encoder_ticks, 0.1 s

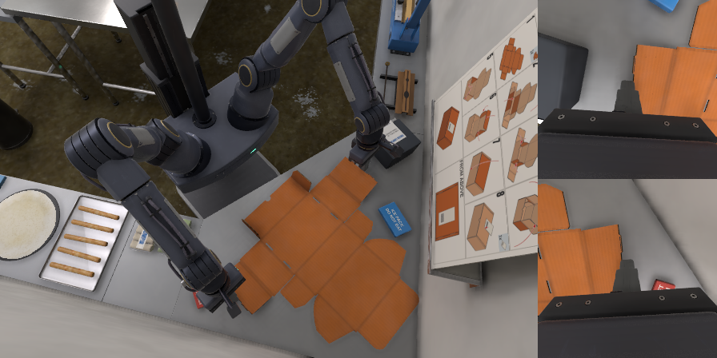R joints 1 26 -10 94 -18 40 -4, 539 -308 58, 29 1 -96, 5 -100 1, 0. L joints -5 26 -6 99 -26 45 17, 509 253 56, 20 2 -98, 6 -100 -1, 0. Torso joints 406. Base. Camera 649 -256 948, -32 26 -91, 66 75 -2
2061,2347,1935,3123,1848,2508,2006,0,1996,2339,1976,3177,1755,2565,2241,0,406,0,0,2048

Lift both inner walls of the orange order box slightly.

2036,2332,1941,3120,1854,2537,2027,0,1980,2325,1990,3170,1769,2588,2247,0,406,0,0,2048
